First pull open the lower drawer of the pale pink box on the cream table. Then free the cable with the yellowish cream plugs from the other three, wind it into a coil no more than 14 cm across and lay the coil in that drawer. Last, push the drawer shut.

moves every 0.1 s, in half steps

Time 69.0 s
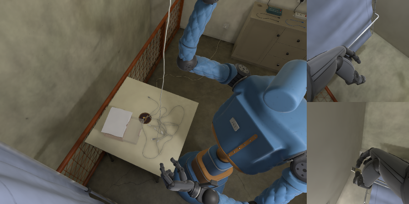C559 R512560379473449418406495534002t517531608i525557609m506545563r486543556e542661401 L517709297452495588584527547026t517485624i526428625m506456575r487460567e625760254

R464608473520484486500 Lt500492500
R468610478520486486500 Lt500502499i500503499
R474610481520490487500 Lt500493498i499510497m500500498r500500499
R478612481517494493500 L504496502t500497500i500501500m500499500r500501500
R482614482512496497500e486600511 Lt500496500i500498501m500500501
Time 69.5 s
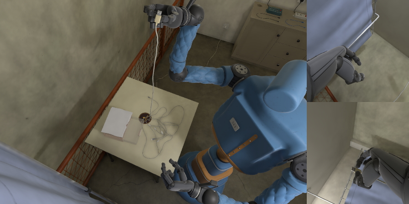C559 R503592372477465409403500525002t517531608i525557609m506545563r486543556e535684402 L517709297452495588584527547016t517478623i525435624m506456574r487460567e625760254

R488616483511498496500e493606514 Lt500498500i500499500m500500501r500500501e496498500
R492616485511498496500 L503496504t500498500i500498500
R495616487512498499500 L500494522495498496500
R495616487512498499500 L496494540490496488500r500500499
R496616489511498496500 L491492556486496482500e463494535
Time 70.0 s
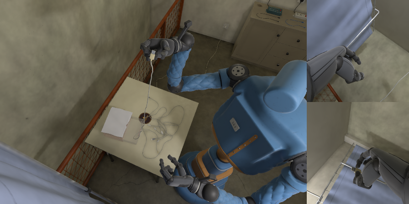C559 R500625368477475406403500524002t517531608i525557609m506545563r486543556e536713406 L516709303451502587585524547015t517476623i525432625m506456575r487460567e622761259

R496618489512498497500 L488490561486494480500e456480516
R497618488512498499500 L488488561486494480500e452472508
R496618485510498498500 L488490561486494480500e447464503
R497616483511498496500 L490490562485494481500e445456498
R499616484512498497500 L490492562485494481500e442448496
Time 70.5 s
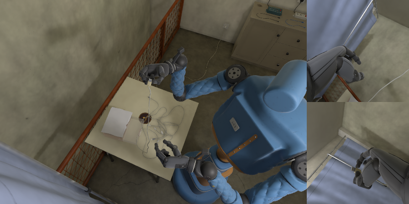C559 R498659365478485404403500523003t517531608i525557609m506545563r486543556e548740409 L511707320449524582586514549015t517476623i525432625m506456575r487460566e609753262

R498616486512500499500 L489492564483494480500e439438497
R495618487510500498500 L489490564484494479500e437428501
R495618487511498496500 L488490561486494480500e439422506
R498616486511498496500 L488492561485494481500e443428521
R497606488510498498500 L488490561485494481500
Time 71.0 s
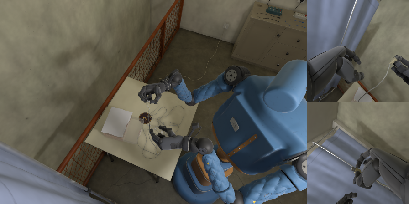C559 R496692361478495402402500522003t517531608i525557609m506545563r486543556e568761413 L507707337450545574585506553015t517476623i525432625m506456575r487460566e593735264

R499592488510498498500 L488490561486496480500
R500566491507500499500 L492492554486496482500e461442543
R501542494504500500500 L495494542489496486500e470440525
R503518495503500499500 L499494520495498493500e483462512
hold
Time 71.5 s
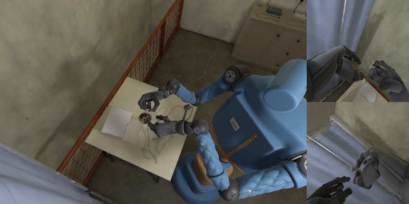C559 R495706360479500402402500521003t517531608i525557609m506545563r486543556e578767416 L504706348455557568583500555015t517476623i525432625m506456575r487460566e584721273

hold
L504496497
hold
hold
L504496500
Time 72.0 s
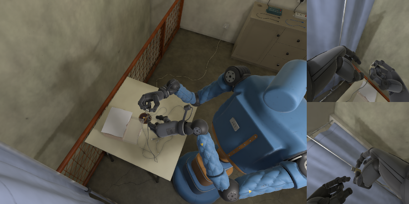C559 R496706360479500402402500521003t517531608i525557609m506545563r486543556e578767416 L504706348455557568583500555015t517476623i525432625m506456575r487460566e584721273

L507494499
hold
R504496497
hold
hold
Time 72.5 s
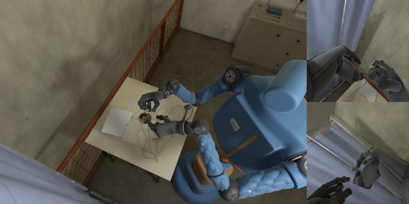C559 R495705360479500402402500521003t517531608i525557609m506545563r486543556e578767416 L505706348455557568583500555015t517476623i525432625m506456575r487460566e584721273

hold
hold
hold
hold
hold
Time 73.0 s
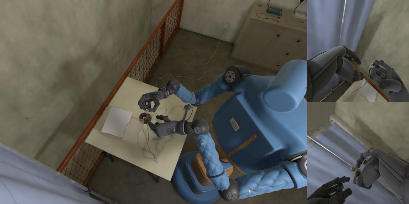C559 R495705360479500402402500521003t517531608i525557609m506545563r486543556e578767416 L505706348455557568583500555015t517476623i525432625m506456575r487460566e584721273

hold
hold
hold
hold
hold
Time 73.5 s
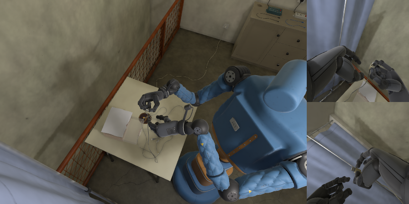C559 R495705360479500402402500521003t517531608i525557609m506545563r486543556e578767416 L505706348455557568583500555015t517476623i525432625m506456575r487460566e584721273

hold
L503498499
L497510505505502504500t500499500i500502500e502502492
L492524516512504508500t500492498i499508498m500500499r500500499e505506485
L488534521517504511500t500498500i500501500m500500499r500500501e508516488
L486536524519506511500t500497500i500503500r500500501e510520494
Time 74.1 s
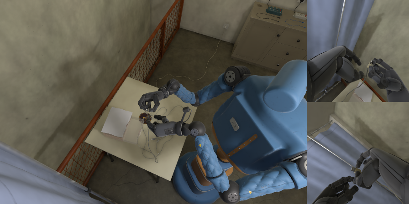C559 R495705360479500402402500521003t517531608i525557609m506545563r486543556e578767416 L502710351453550573585500553009t517471623i525436624m506456574r487460566e585723271

L489530523515506510500t501486497i499513496m500500498r500500498e504510495
L490518520510504507500t500501500i500499500m500500501r500499500e498496499
L490510520507502504500t500491498i499508498m500500499r500500499e495490506
L492504521t499507502i500493503m500500501r500500501e491484513
L492502521m500500501e490482515
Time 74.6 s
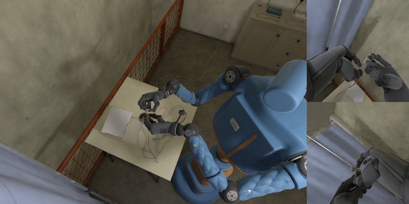C559 R495705360479500402402500521003t517531608i525557609m506545563r486543556e578767416 L498716358454540579586500551000t517465622i525442623m506456574r487460566e584722272

L494500517e490482515
L498498508e493488510
L502496501i500499500
hold
hold
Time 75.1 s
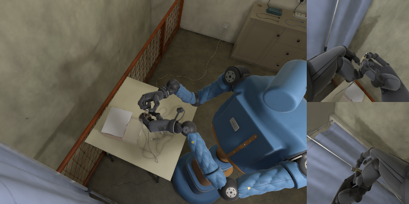C559 R495705360479500402402500521003t517531608i525557609m506545563r486543556e578767416 L496716361454540579586500551009t517472624i525436625m506456575r487460566e583720274

hold
hold
hold
L505498498
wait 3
Lt500495500i499506500
hold
Lt500495500i499506500
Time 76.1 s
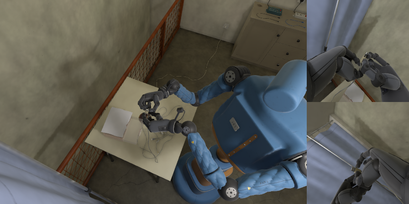C559 R495705360479500402402500521003t517531608i525557609m506545563r486543556e578767416 L497716361454540579586500551004t517468624i525440625m506456575r487460566e583720274

Lt500495500i499506500
Lt500496500i499506500
Lt500495500i499507499
Lt500495500i499508499
Lt500494500i499507498
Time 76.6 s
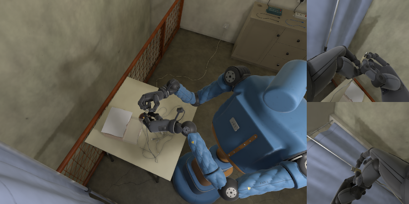C559 R495705360479500402402500521003t517531608i525557609m506545563r486543556e578767416 L497716361454540579586500551000t516463624i524446626m506456575r487460566e583720274

Lt500493499i499507498
Lt501495499i500505499
Lt502486495i499515494m500500499r500500499
Lt503477491i498524489m500500497r500500497
Lt504470487i498530484
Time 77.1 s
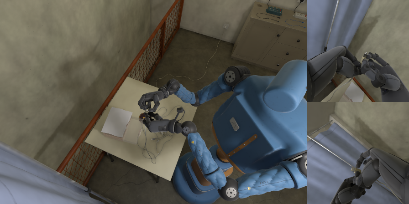C559 R495705360479500402402500521003t517531609i525556609m506545563r486543556e578767416 L497716361454540579586500551000t516463625i524449625m506456574r487460565e583720274

Lm500500497r500500497
Lm500500497r500500497
Rt502512494 Lm500500497r500500497
Lm500500497r500500497
Lm500500497r500500497
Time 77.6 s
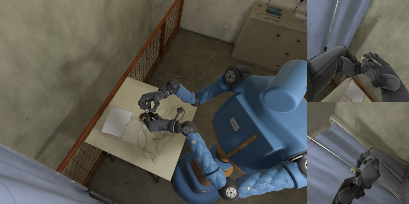C559 R495705360479500402402500521003t517531609i525556609m506545563r486543556e578767416 L497716361454540579586500551000t517460624i524451624m506456569r487460560e583720274

Lm500500497
Lm500500497r500499498
Lm500500497
Lm500499498r500499499
Lr500499499
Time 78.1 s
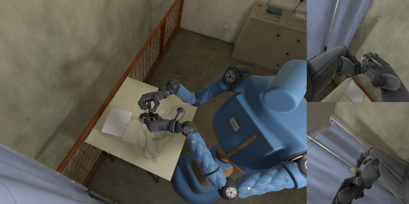C559 R495705360479500402402500521003t517531609i525556609m506545563r486543556e578767416 L497716361454540579586500551000t517460624i524451624m506456564r487459557e583720274

Lm500499499r500499499
Rt503512493i499492496 Lr500499499
hold
hold
hold
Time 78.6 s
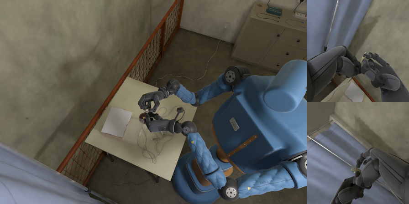C559 R495705360479500402402500521003t517531608i525556609m506545563r486543556e578767416 L497716361454540579586500551000t517460624i524451624m506455563r486457556e583720274

Rt502510495i499493496
Rt502508496i500494497
R504494497t502507496i500495497
R504492497i500496498
R504492497t502506497
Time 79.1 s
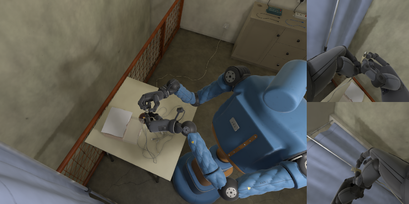C559 R495705360479500402402500521003t518531608i525556609m506545563r486543556e577767415 L497716361454540579586500551000t517460624i524451624m506455563r486457556e583720274

R504492497m500500501
R505490498r500499501
R505490498t501505497i500497498
Rm500500501r500499502
hold
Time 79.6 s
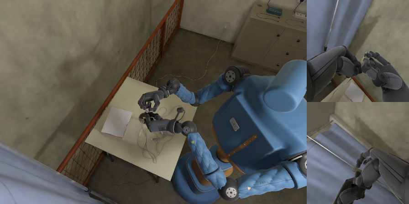C559 R496704360479500402402500521003t517531608i525557609m506545564r487542558e577766415 L497716361454540579586500551000t517460624i524451624m506455563r486457556e583720274

Rm500500502
Rt501505498
Rt501504499i500497499m500500501
Rt500501500i500499500m500500499
Rt500499500i500501500
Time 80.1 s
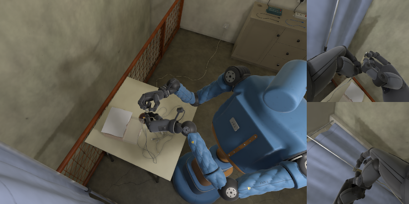C559 R496704360479500402402500521003t517531608i525557610m506545566r487542558e577766415 L497716361454540579586500551000t517460624i524451625m506455563r486457556e583720274

Rt500498500i500502500
Rt500497500i500504500 L504496497
Rt500495500i501508500m500499503r500499503
Rt500495500i501508500m500500506r500499505
Rt500498500m500500506r500499505
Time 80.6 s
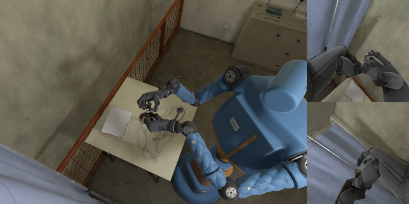C559 R495704360479500402402500521012t517526607i526564609m506544568r487541561e577766415 L497716361454540579586500551000t517460624i524451624m506455563r486457556e583720274

Rm500500506r500499505
Rt500501500
R504496502i500500499
R508496520m500500501
R513494537m500500501
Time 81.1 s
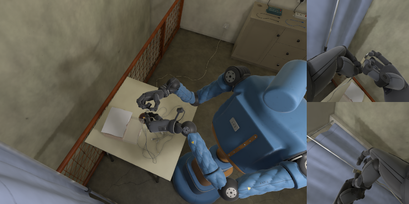C559 R496704361479500402402500521013t517526608i526566609m506544574r487540566e577766417 L497716360454540579586500551000t517460624i524451624m506455563r486457556e583720274

R516494550
R516494554499500497500t500497500i500503500
R515498547493500483500t500491501i501509501
R513502533487500467500t500489503i501514504
R511506523483502454500t500484510i501516511
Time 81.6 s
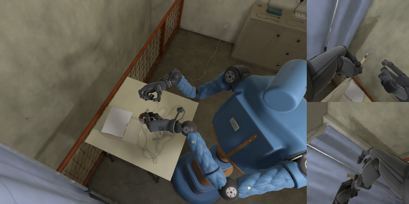C559 R499704374478498402403514521025t517518609i527575610m506544575r487540566e579766424 L497716361454540579586500551000t517460624i524451624m506455563r486457556e583720274

R508506520478502445500t500484514i501513514
R507508517478502440500t500483511i501511510
R506510516478500440500
R502510510477498442500i501506501
R498510504479496443500
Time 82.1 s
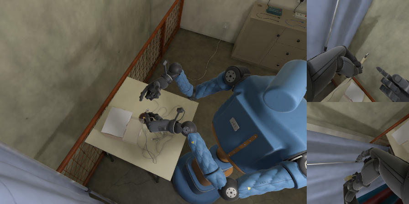C559 R499707379474490404426566513055t517497623i528593625m506544575r487540566e572762424 L497716361454540579586500551000t517460624i524451625m506455563r486457556e583720274

R495508497479496443500i500502500
R493508492477494442500e466474506
R492510489477494442500e473472523
R491510491478494445500e479472534
R493508492482494451500e481476520
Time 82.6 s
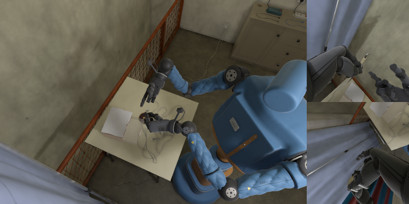C559 R496710378472484405471596492056t517497623i528595625m506544575r487540566e564755427 L497716360454540579586500551000t517460624i524451625m506455563r486457556e583720274

R496506494484496461500e482484500
R500502496491498478500
hold
R504496497
hold
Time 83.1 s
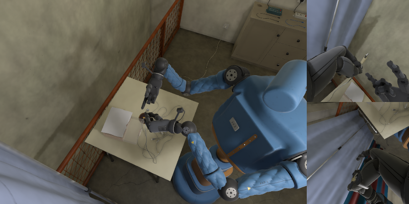C559 R495711377471482406490598485056t517497623i528595625m506544575r487540566e562753428 L497716360454540579586500551000t517460624i524451625m506455563r486457556e583720274

hold
hold
Ri500501500
Rt500498500i500503500m500501511r500499505
Rt500494500i501506500m500512532r500502526
Rt500492499i501509499m500542546r498529550
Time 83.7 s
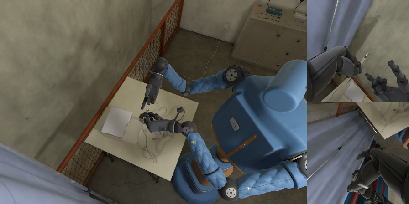C559 R495711377471483406490598485066t517492623i529601625m506549599r487539585e562753428 L497716361454540579586500551000t517460624i524451625m506455563r486457556e583720274

Rt500493499m500554536r496557547
Rm500543515r496556526
Rm500523501r497535504
Rm500513499r498518498
hold
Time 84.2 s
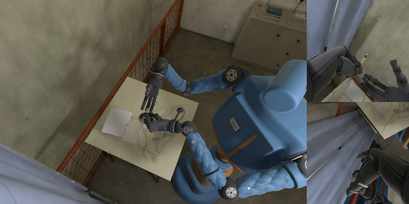C559 R495711377471483406490598485096t517487622i529606624m506605625r482604622e562753428 L497716361454540579586500551000t517460624i524451625m506455563r486457556e583720274

R501498489m500504500
R496496471
R492496461
R492494461
R494494466
